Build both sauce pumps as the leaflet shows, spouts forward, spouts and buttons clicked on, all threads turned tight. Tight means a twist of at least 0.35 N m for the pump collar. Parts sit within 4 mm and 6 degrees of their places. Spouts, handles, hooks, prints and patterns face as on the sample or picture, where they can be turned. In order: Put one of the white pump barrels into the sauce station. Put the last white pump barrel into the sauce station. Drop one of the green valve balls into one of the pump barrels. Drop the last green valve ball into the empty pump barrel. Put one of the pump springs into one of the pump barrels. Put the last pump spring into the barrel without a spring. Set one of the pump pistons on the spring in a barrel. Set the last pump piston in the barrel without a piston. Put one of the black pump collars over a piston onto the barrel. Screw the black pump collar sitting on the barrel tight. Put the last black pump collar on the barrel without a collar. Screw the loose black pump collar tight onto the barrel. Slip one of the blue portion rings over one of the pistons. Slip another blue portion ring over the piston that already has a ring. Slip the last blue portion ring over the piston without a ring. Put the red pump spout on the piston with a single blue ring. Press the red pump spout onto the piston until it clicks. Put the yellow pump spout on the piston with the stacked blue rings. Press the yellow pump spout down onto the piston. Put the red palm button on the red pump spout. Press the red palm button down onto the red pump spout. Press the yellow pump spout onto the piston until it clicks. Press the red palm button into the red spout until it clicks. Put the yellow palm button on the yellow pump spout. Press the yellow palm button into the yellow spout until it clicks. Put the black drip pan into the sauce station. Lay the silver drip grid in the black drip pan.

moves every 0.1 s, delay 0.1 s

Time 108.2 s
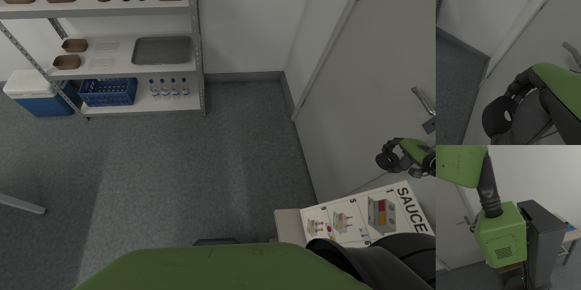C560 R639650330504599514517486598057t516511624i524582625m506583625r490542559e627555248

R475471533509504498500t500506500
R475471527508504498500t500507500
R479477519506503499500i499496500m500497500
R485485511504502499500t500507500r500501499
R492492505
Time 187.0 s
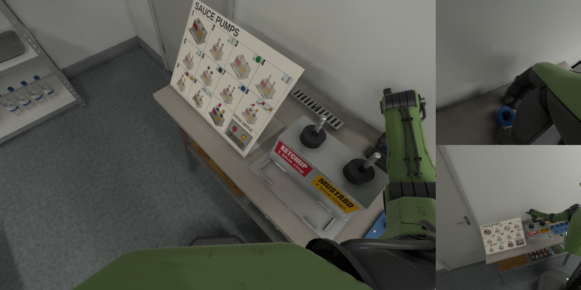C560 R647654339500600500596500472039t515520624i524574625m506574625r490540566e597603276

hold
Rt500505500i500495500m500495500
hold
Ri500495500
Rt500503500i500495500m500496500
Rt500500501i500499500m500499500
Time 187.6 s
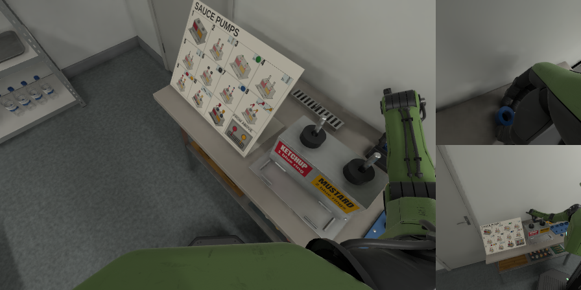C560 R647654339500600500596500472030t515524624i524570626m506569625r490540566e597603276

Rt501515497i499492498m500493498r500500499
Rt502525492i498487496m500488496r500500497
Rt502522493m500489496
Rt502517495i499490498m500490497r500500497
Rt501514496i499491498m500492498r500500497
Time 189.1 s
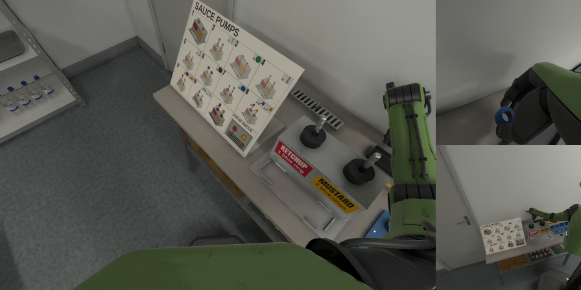C560 R646647339505600499597495478024t515527624i524566626m507566625r490542558e599602272

R494495496498485495500t500505499i500497499m500497499
R494496496498484494500t500504499i499498499m499498499r500500501
R492497495498485495500t500503499r500499502
R490499494498486496500i500499500m500499500r500499503
R491500495498489497500r500499503
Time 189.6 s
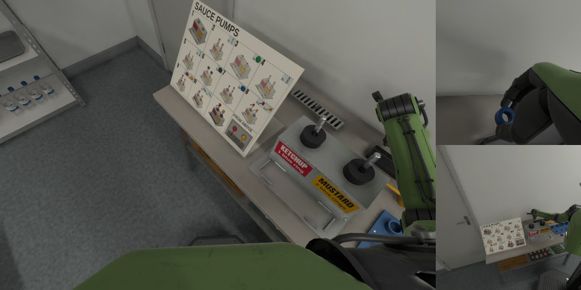C560 R643645336515599498599485506025t515526624i524566625m506566625r490542559e603604261

R492501497498492498500t501506499i500498500m500498500
R494501499499495499500m500497499r500501500
Ri499497499
Rt500504499r500500499
hold
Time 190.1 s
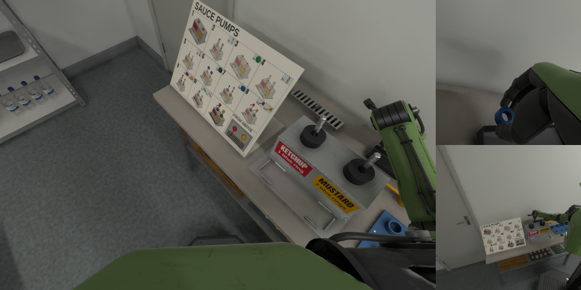C560 R640645335518598497597483515024t515527624i524566625m506566625r490542560e604604257

Rr500499500
R500499500i500498500
R500496500t500506499e500496500
R500490500e500490500
R499486499e500485500
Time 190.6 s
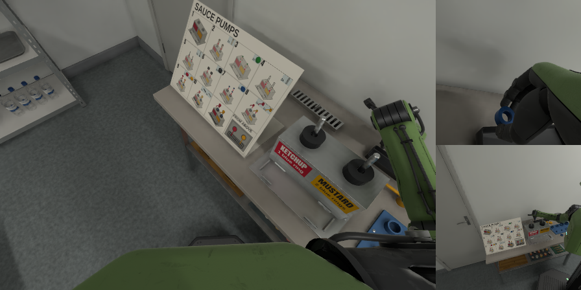C560 R640645335518598497597483514024t515527624i524566626m506566625r490541560e604604258

R499482499t500504499e500482500
R500478500e500480500
R500473500t500503499e501477501
R500474500t500503500i500499500r500500501e501477501
R500477499e500478500
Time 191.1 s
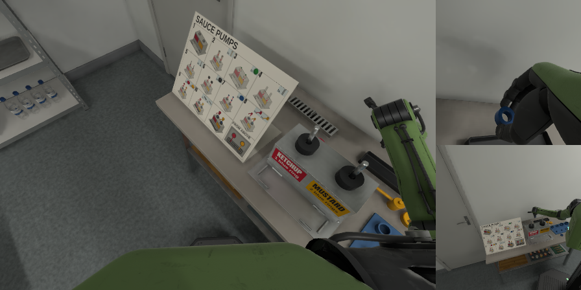C560 R640643335518598497597483514025t515526624i524566626m506566625r490541560e604605258

R500477499t500505499i500498499e500478500
R500477499t500504499e500478500
R500476500m500498499e500478501
R500477500t500503500i499499500r500500501e500478500
R500478500t500505499e500478500
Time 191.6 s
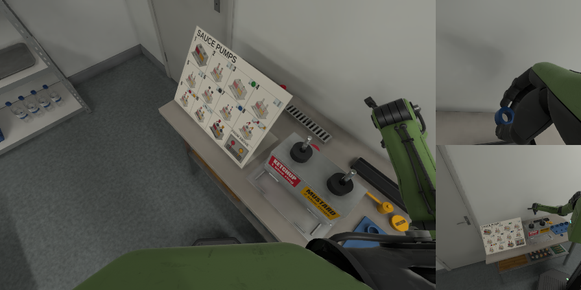C560 R640643335518598497597483514025t515526624i524565625m506566625r490541561e604605258

R500478499i500498500e500478500
R500478499r500500499e500478500
R500478500t500503499e500478500
R500477500i499499500e500478500
R500477500m500498500r500500501e500478500
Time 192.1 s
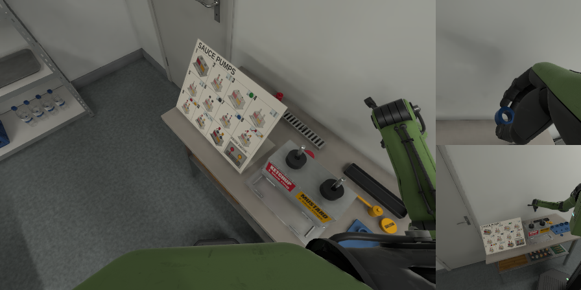C560 R640644335518598497597483514025t515526624i524566626m506566625r490541561e604605258

R500477499e500478500
R500477499t501505499i500497499e500478500
R500476499m500497499r500500499e500478500
R500477500t500504500i500498499e500478500
R500478500e500478500
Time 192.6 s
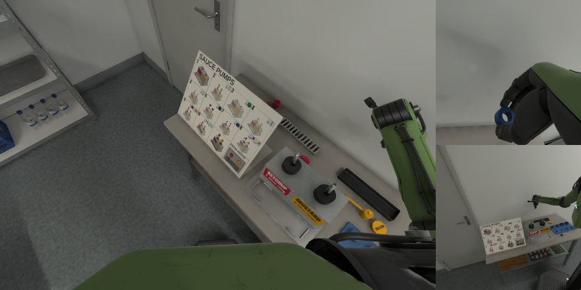C560 R640643335518598497597482514024t515526624i524565625m506566625r490541561e604605258

R500480500e499479500
R500484500t500504499m500498499e499480499
R500489500t500503499i500499500m500499499r500500501e499486500
R499494500m500499500e500493500
R499497500t500502500r500500502
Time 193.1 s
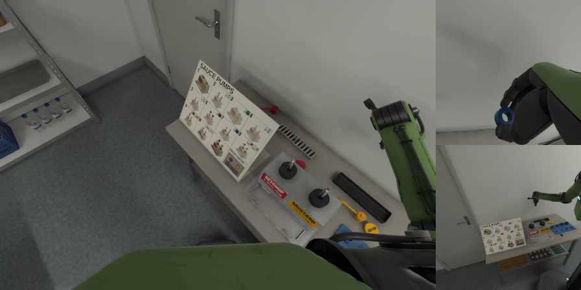C560 R641645335518598497597483514025t515526624i524566625m506566625r490541561e604605258

Rt500504500
Rt500504499m500498499
Rt500503499
hold
Rt500502500m500499500 B498500497
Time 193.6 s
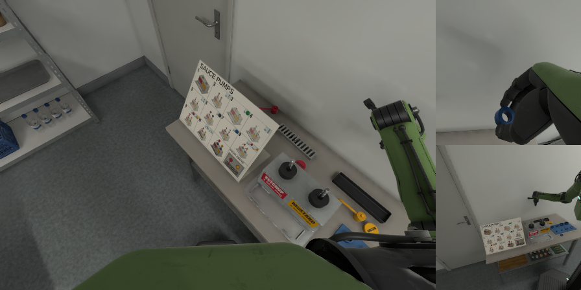C560 R640645335518598497597483514025t515526624i524566625m506566625r490541563e604604258

Rt500504500 B490500486
Rt501505499m500498499 B481500475
R502499495t500503499 B479500476
R501498495m500498499 B486500490
R498499501t500502500m500499500
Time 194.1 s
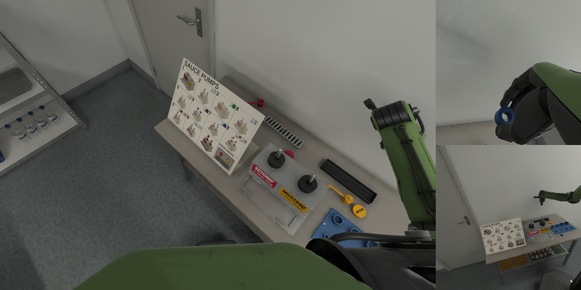C559 R640645336517598498598483514025t515526624i524566625m507566625r490541563e603605260

Rt500504500
Rt501505499m500498500
Rt501504499r500500499
Rt500503499
Rt500502499
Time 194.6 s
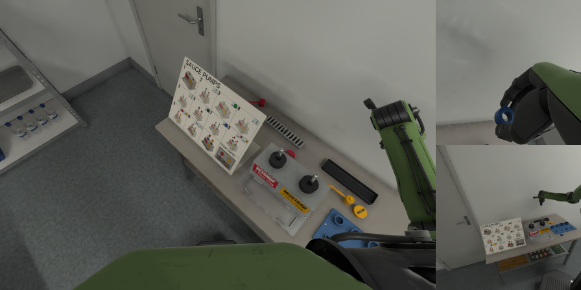C560 R640645334518598497597483514025t516526624i524566626m507566626r490541562e604604257

Rr500500501
Rt500502500i500499500m500499500
Rt500504500m500498499
Rt500506499i499498500r500500499
R494500497500499500500t500505499
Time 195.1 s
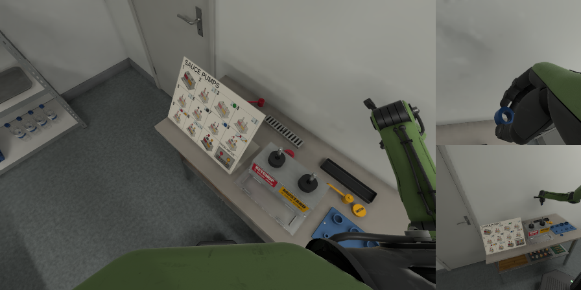C560 R640645335518598497597483514025t515526625i524566626m507566625r490541563e604604257

R484500495500496500500t500503499
R471501494499493501500i500498499
R460502491499491502500t500502499i500499499r500500501
R452502488499489503500t500502500m500499500
R450502486499487504500t500504500
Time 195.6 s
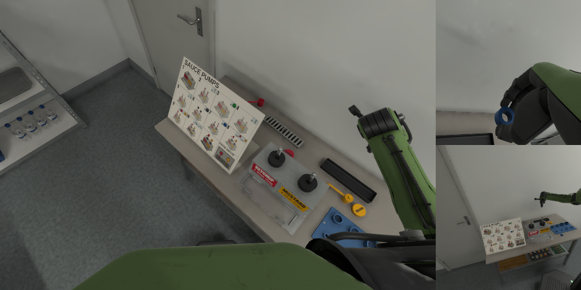C560 R624646330516599499595485528025t515526624i524566625m507566625r490541562e602608250

R449503485499486504500t500508499i500497500m499496499r500500499
R449504484499485505500t501509498r500500497
R448502483498485505500t500506498
R449499483498485506500t500504499m500497499
R452498482499485506500t500503499
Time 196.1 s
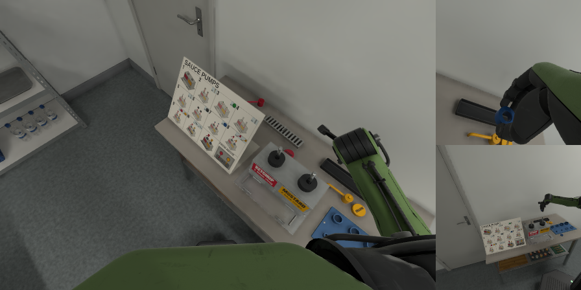C560 R599646322508600500586493551024t515527624i524566626m506566625r490541560e598612241

R456500482500486506500i500498499r500500501
R467505486500488505500t500503499i500499499m500498499r500500502
R481511492499491503500t500503500r500500503
R491511497499494502500
Rt500506499i499498500r500500501
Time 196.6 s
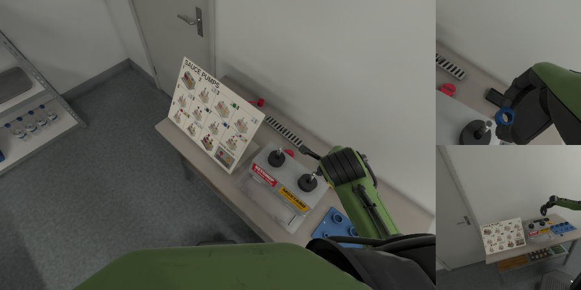C560 R582648315501600500573500568025t515526624i524565625m506566625r490541562e592617231

Rm500498499r500500499
hold
Rt500504499
R499503500500498500500t500503500
R497507502500495500500t500502500i500499500m500498500r500500501
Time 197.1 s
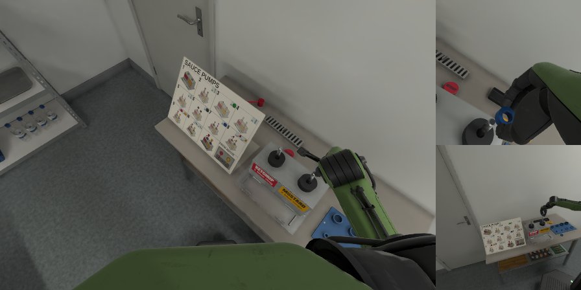C560 R581650315500600500571500570024t515526624i524566626m506566625r490541562e591617230

R496511502500493500500
R497514502500493500500
R498514501500494500500r500500501
R500513500501495500500
R502512498t500502499r500499501
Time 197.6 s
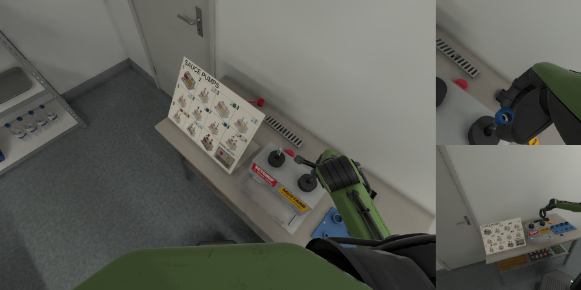C560 R580656316500600500563500577025t515526625i524566626m506566625r490541563e589618227

R504510497500499500500
R504512498500498500500r500500501
R502516499500495500500t500502500
R500522500500493500500
R499527500500492500500t500504499
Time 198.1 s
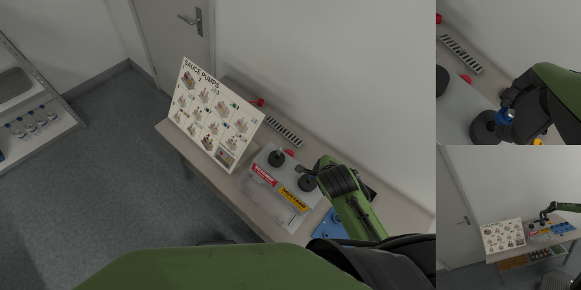C560 R581664315500600500558500582025t515525624i524566626m506566625r490541564e590617224

R499525500500493500500t500503499
R500519499500495500500
R500511500500497500500t500502500
Rt500503500
Rt500504499r500500499
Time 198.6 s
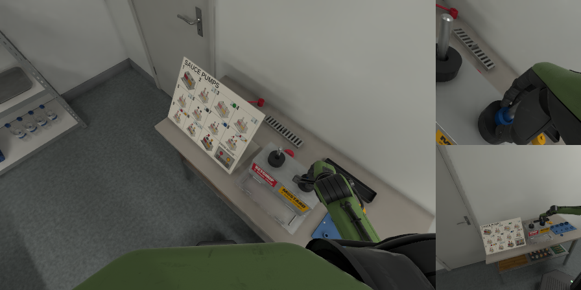C560 R581673315500600500550500587025t515526624i524565626m506566625r490541564e586618222

Ri500499499
R500501500500500500500t500503500
Rt500501500i500499500m500499500
Rt500500501i500500501m500501500r500500501
Rt500498500i500502501m500502500
Rt500496500i500503500m500503500
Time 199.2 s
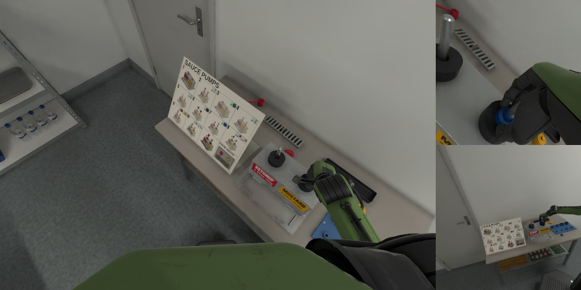C560 R581673315500600500549500587025t514526625i524566626m506567626r490541564e586618221

Rt500495500i500505500m500504500
Rt501492500i500510500m500506500
Rt501491500i500510500m500506500r500500501
Rt501492500i500509500m500505500
Rr500500501
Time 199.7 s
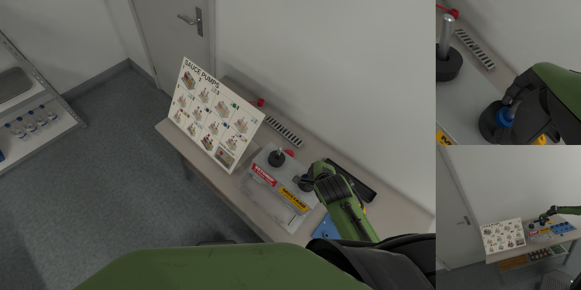C560 R581674315500600500549500587040t515518624i524574625m506573625r490541565e586618221

Rt500501500m501503500
Rt500503500i500498500
Ri500496500r500500501
R500494500500502500500
R500485499500505500500
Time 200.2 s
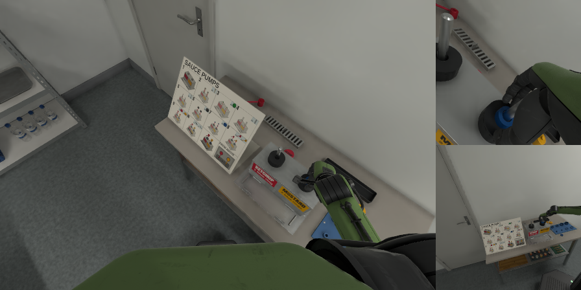C560 R581673315500600500550500587042t515519624i524575625m507576625r490541566e586618221

R503484496499509501500m500499500
R508490492498513502500m499498500
R511498488498516503500
R512505485497518503500
R513508483497519503500
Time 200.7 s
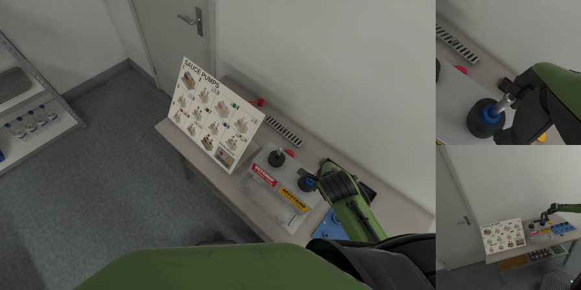C560 R585669310496600497571505571041t515519624i524574625m506575625r490541566e590616222

R512509483498518503500
R511510482498518502500
R509511482498519502500
R508511482498519502500
R507512481498518502500
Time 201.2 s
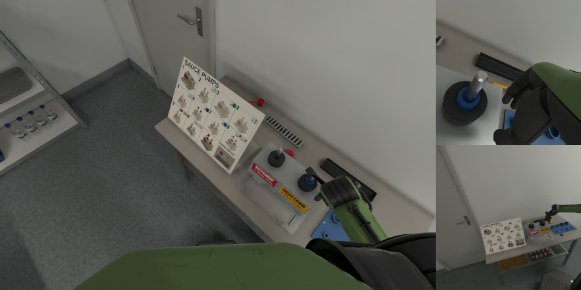C560 R591675300490599496590511541041t515519624i524574625m506575625r490541566e591615219

R505512480498518502500
R504512480498519501500
R504512480498519501500
R504513481499518500500
R504513480499518500500
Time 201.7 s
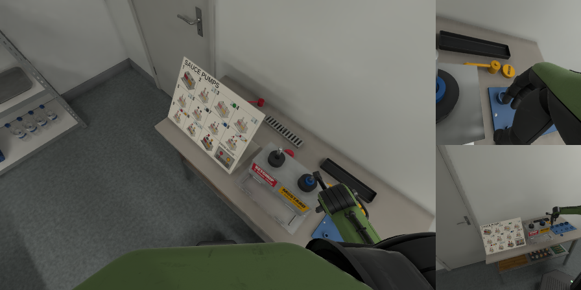C560 R593681290487599497598514511041t515519624i524574625m506575625r490541566e589615217

R503512480498518499500
R503512480498519499500
R502512481499519498500
R502513480498518498500
R502512480498518497500
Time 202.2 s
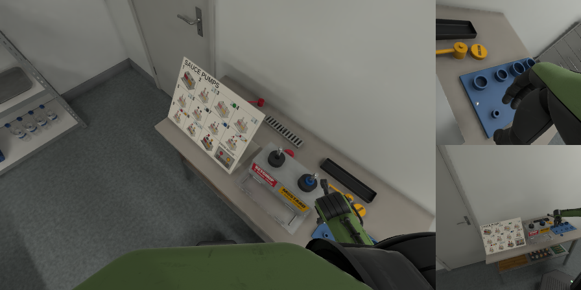C560 R595689278488599500595511472041t515519624i524574625m506575625r490541566e585617215

R501512480499518497500
R500512479499518497500
R499512479499518496500
R499513479499518496500
R499514480499518496500
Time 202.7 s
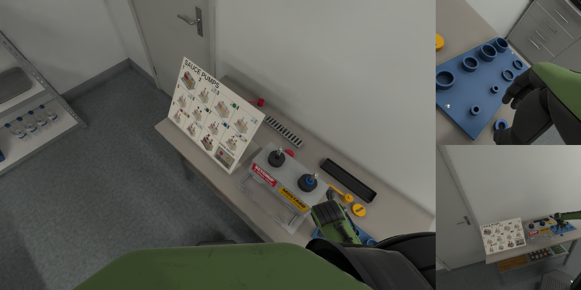C560 R595696267495600501581504441041t515519624i524574625m506575625r490541566e580619213

R498516482499517496500
R498517487499514497500
R499517492499510498500
R499512496
R499504499500502500500
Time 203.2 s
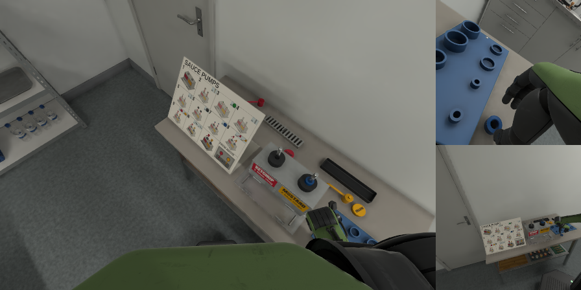C560 R595704260500600500566500425041t515519624i524574625m506575625r490541566e576622215

hold
R500500500
hold
R500504500500501500500
R500510500500502500500
R500515500500503500500
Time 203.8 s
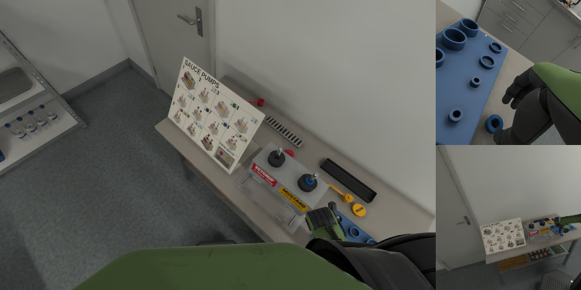C560 R594706260500600500564500423041t515519624i524574625m506575625r490541566e575623216

R500518501500504500500
R500517501500504500500
R500513500500503500500
R500508499
hold
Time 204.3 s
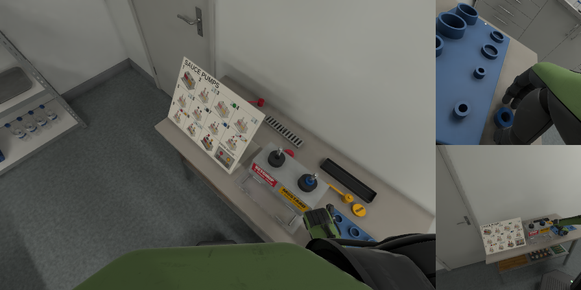C560 R595714260500600500559500419041t515519624i524574625m506575625r490541566e572625220

hold
Rt500504500i500495500m500495500
hold
Rt500504500i500495500
Rt500504500i500495500m500495500
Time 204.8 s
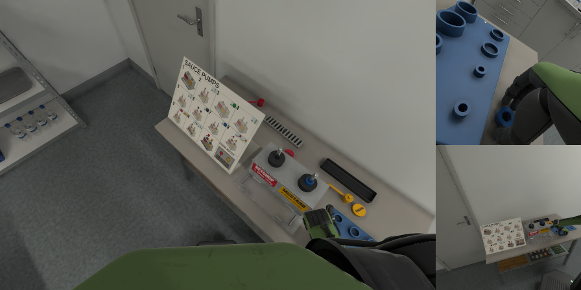C560 R595714260500600500559500419035t515521624i524571626m506571625r490541566e572625221

Rt500504500
Rt500504500
Rt500508499i499495499m500496499r500500499
Rt501519495i499490497m500491497r500500497
Rt501517495m500492497
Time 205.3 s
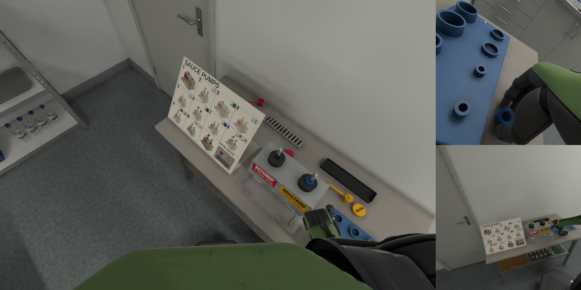C560 R595714260500600500559500419025t515526624i524566625m506566625r490541566e572625221

Rt501514496i499492498m500493498r500500497
Rt501510498i499494499m500495499r500500497
Rt500508498i499495499m500496499
Rt500506499i499496499m500497499r500500497
Rt500504499i499497499
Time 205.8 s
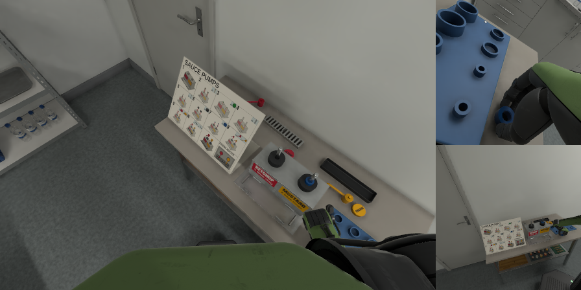C560 R595714260500600500559500419022t515527624i524565625m506565625r490541561e572625221

R500498501t500503499i500498499m500498499r500501498
R500490502500497500500t500502500i500498500
R501480504500494501500i500499500m500499500r500500501
R501474509500489502500t501504499r500500502
R501472515501485503500t501503499
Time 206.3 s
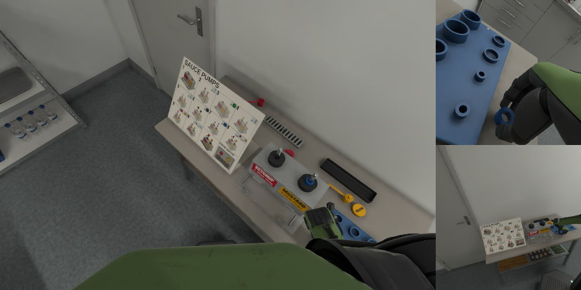C560 R595707263499600500567501426024t515526624i524565625m506565625r490541560e575623217

R500473519501484504500r500500502
R500474522501483504500t500501500
R499475523501482504500t500502500r500499502
R499476522501482503500t500503500
R498475522501483503500
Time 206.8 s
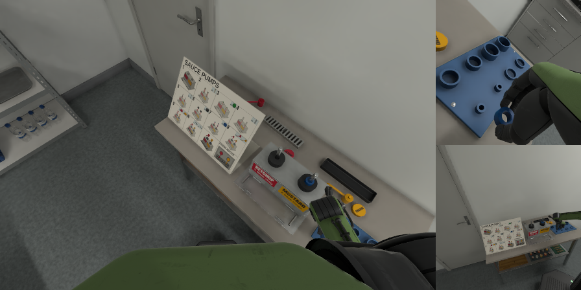C560 R594692274492600500587508451024t516525624i524565625m506565625r490541563e581620216

R497475522501482502500
R497475522502482502500t500502500i500499500
R496475521502482501500
R495476521501482501500
R495477521501482500500t500501500r500500501
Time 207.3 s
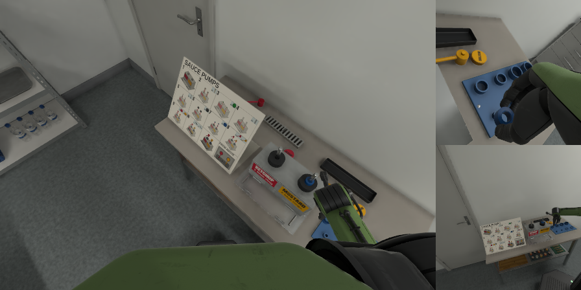C560 R592680285489599499597511480024t516525625i524565626m506565625r490540563e586618217

R495477521502482500500m500500499
R494477521502482500500
R493477522501482499500r500500501
R493477522501483499500
R492477521501483499500
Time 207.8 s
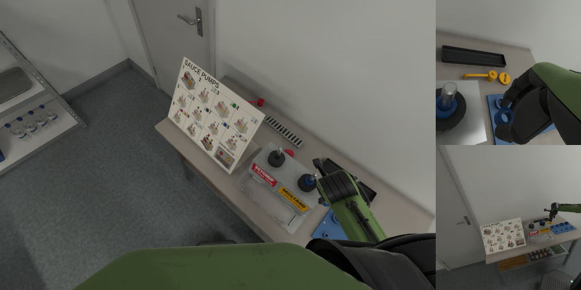C560 R589667297490599498598511514025t515525625i524565626m506565625r490540564e590616221

R491476521502482498500
R491476521502482498500
R490475520502482497500m500500501
R490475519502482497500
R490477519502483496500
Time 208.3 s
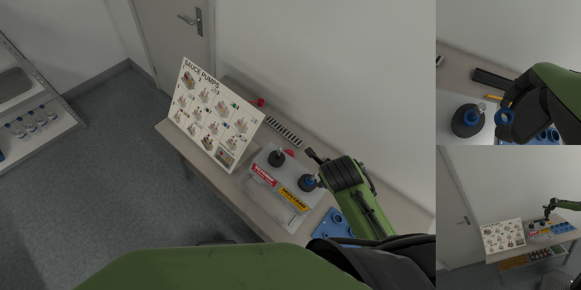C560 R584652309496600498587505550025t515525625i524565626m506566625r490540564e592616229

R491483516502484497500t500501499
R492490513501486497500
R495499508501489498500
R497506504501492499500
Rt500503500
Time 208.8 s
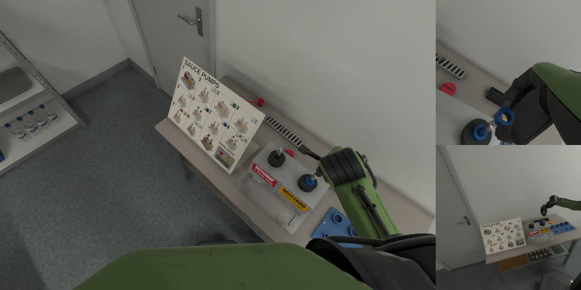C560 R581649315501600500572500569025t515525624i524565626m506566626r490540564e591617230

Rt500505499m500498499r500500499
Rr500500498
Rt500503499i499498499
R500502500500499500500t500502500
R500509500500497500500
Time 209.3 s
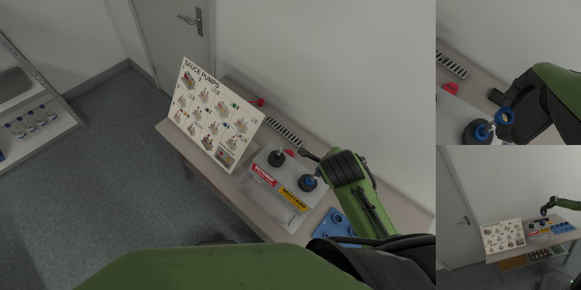C560 R581649315500600500571500570024t515526624i524565625m506565625r490540563e591617230

R500515501500494500500t501505500
R499515501500494500500t501506499i500498500r500501499
R499514500500495500500t501505499
R500516500500494500500t500504499
R500519500500493500500t500503500
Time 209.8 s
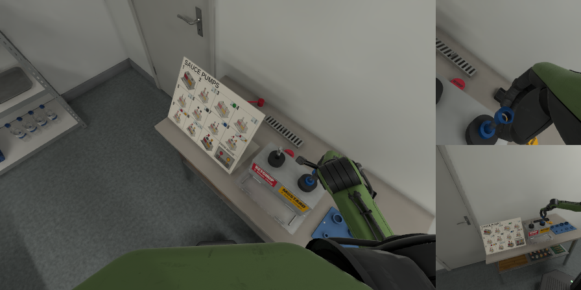C560 R581657315500600500565500576024t516527624i524565626m506565625r490541562e590617227

R500525499500492500500t500502500
R500528500500491500500i500498500m500499500r500499501
R500524500501492500500t500502499i500499500
R500516500501495500500r500499502
R500508500500498500500
